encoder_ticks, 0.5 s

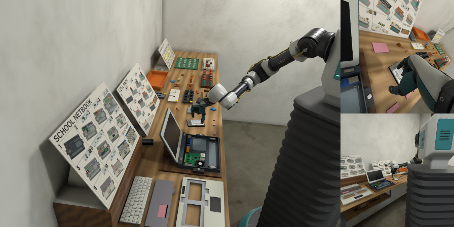R joints -21 48 103 9 -87 106, 278 -553 80, 0 0 -100, -2 -100 0, 39, tips 15 10 125, 15 84 126, 6 44 74, -10 40 66, -21 39 60. Torso joints 450. Base. Camera 1163 308 810, -54 -68 -50, -79 61 3
1810,2592,3221,2147,1057,3255,39,15,10,125,15,84,126,6,44,74,-10,40,66,-21,39,60,450,0,0,2048

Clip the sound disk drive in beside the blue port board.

1816,2599,3205,2166,1037,3297,52,15,0,125,15,93,126,6,44,75,-10,40,66,-21,39,60,450,0,0,2048
